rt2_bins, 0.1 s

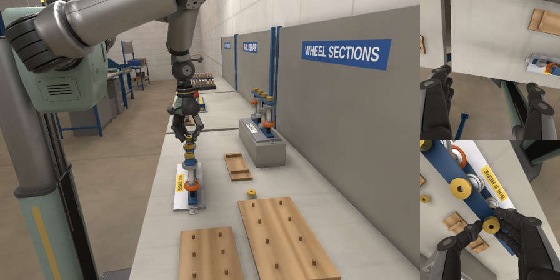R 400 -22 175, 1 0 -100, -80 60 -1, 24, tips 0 -20 145, 23 16 146, 0 22 147, -23 16 146. L 425 331 301, 0 0 -100, 0 -100 0, 126, tips 0 76 145, 23 -74 147, 0 -74 147, -23 -74 147. Base. Camera 333 -915 488, 15 93 -35, 98 -17 -5

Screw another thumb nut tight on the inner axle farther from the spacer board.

0 128 127 128 128 129 83 237 128 128 128 128 128 128 128 128 128 128 128 128 128 128 128 128 128 128 0 128 128 128 128 128 128 128 128 128 128 128 128 128 128 128
